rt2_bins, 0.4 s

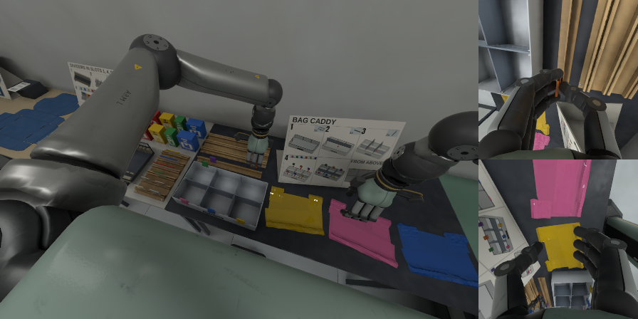R 400 -265 932, 0 0 -100, -100 0 0, 50, tips 0 -35 145, 23 33 146, 0 33 146, -23 33 146. L 515 70 857, -18 0 -98, 98 -1 -18, 0, tips 0 10 144, 23 -2 145, 0 -7 148, -23 -2 145. Base. Head 17 54. Camera 125 20 1423, 55 17 -82, 29 -96 0

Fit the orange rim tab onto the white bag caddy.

0 128 128 128 128 128 128 154 128 128 128 128 128 128 128 128 128 128 128 128 115 189 138 129 131 125 255 128 128 128 128 128 128 128 128 128 128 128 128 128 128 128 128 128
